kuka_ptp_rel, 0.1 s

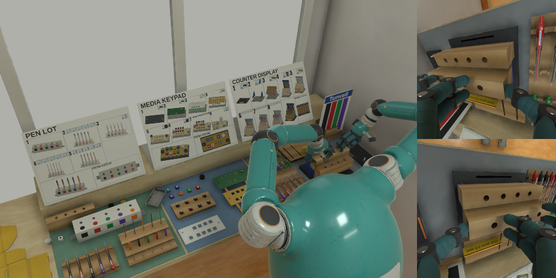R joints 79 106 -91 91 -43 58 72, 409 -488 125, 16 41 -90, -8 91 40, 50, tips 0 -34 146, 12 33 147, -12 33 147. L joints 120 -5 -98 59 102 -40 -13, 409 -340 126, 17 -47 -87, 26 87 -42, 50, tips 0 35 146, 12 -33 147, -12 -32 146. Torso joints 462. Base. Camera -497 682 1259, 69 -36 -63, -46 -89 0

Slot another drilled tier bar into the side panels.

R: PTP_REL {A1 -0.24, A2 -0.26, A3 -0.10, A4 -0.20, A5 0.13, A6 -0.27, A7 -0.24}
R: GRIP(35.1)
L: PTP_REL {A1 -0.22, A2 -0.11, A3 -0.19, A4 0.01, A5 -0.24, A6 0.21, A7 0.17}
L: GRIP(34.9)
